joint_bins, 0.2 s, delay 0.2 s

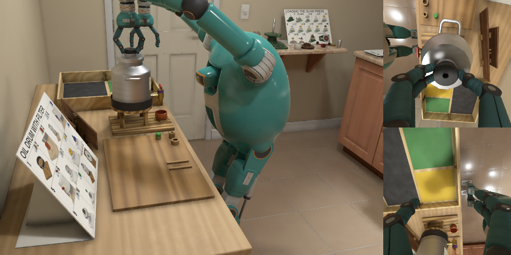R joints 111 98 -73 111 116 -104 -136, 363 -360 273, 0 -1 -100, -100 6 0, 108, tips 0 -63 145, 12 62 147, -12 62 146. L joints 141 31 -105 59 -43 95 52, 484 -5 331, -2 1 -100, 100 2 -2, 38, tips 0 27 145, 12 -29 146, -12 -29 146. Torso joints 473. Base. Camera 674 1483 683, -27 -87 -42, -96 28 4

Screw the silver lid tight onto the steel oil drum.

128 128 128 128 128 128 128 219 128 128 128 128 128 128 128 128 128 121 130 143 130 117 133 59 49 128 128 128 128 128 128 128 128 128 128 128 128 128
